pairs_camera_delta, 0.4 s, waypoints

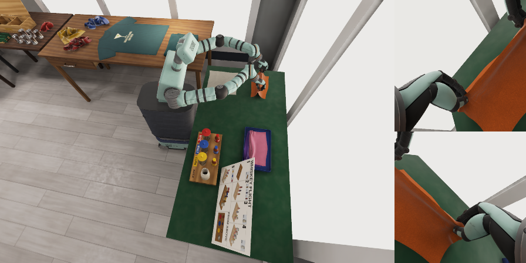R 475 -325 1358, 12 50 86, 95 18 -23, 0, tips 13 38 102, 18 48 105, 4 46 104. L 526 -489 1448, 11 49 86, -95 -19 23, 0, tips 13 -34 102, 17 -46 104, 4 -47 104. Base. Camera 1129, -6 -48 -87

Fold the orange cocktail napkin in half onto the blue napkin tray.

R: position x=-3 y=-16 z=-28 rotation rx=+0.0 ry=-0.1 rz=+0.1 thumb thumb_x=+1 thumb_y=+9 thumb_z=-4 index index_x=-1 index_y=-9 index_z=-3 middle middle_x=+0 middle_y=-3 middle_z=-1 | L: position x=-3 y=-16 z=-29 rotation rx=-0.4 ry=+0.0 rz=-0.5 thumb thumb_x=+1 thumb_y=-9 thumb_z=-3 index index_x=+0 index_y=+7 index_z=-2 middle middle_x=+0 middle_y=+2 middle_z=-1 | base forward=+0 left=+0 turn_left=+0.0
